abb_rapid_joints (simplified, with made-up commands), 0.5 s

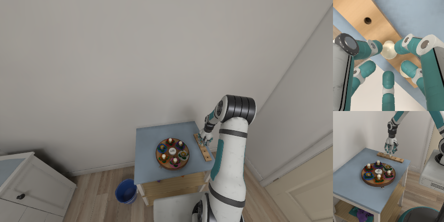R joints 23 39 104 0 37 -24, 546 -206 78, 0 1 -100, 100 1 0, 38, tips 0 -27 147, 25 -8 147, 15 22 147, -16 22 146, -26 -8 146. Torso joints 676. Base. Camera 27 175 873, 77 -10 -63, -13 -99 0
MoveAbsJ [23.2,39.4,103.8,0.5,36.9,-24.3], v10, fine, tool0;
g_MoveTo 37.5;
Set_thumb [0.0,-26.6,146.5];
Set_index [25.4,-8.4,146.6];
Set_middle [15.5,22.0,146.9];
Set_ring [-15.9,21.6,146.4];
Set_little [-25.5,-8.3,146.4];
Set_torso [675.9];
Set_base [0.0,0.0,0.0];

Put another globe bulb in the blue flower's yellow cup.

MoveAbsJ [23.0,43.3,102.8,0.5,33.9,-24.5], v80, fine, tool0;
g_MoveTo 37.6;
Set_thumb [0.0,-26.7,146.5];
Set_index [25.0,-7.9,146.7];
Set_middle [15.5,22.2,146.9];
Set_ring [-15.8,21.7,146.4];
Set_little [-25.8,-8.2,146.4];
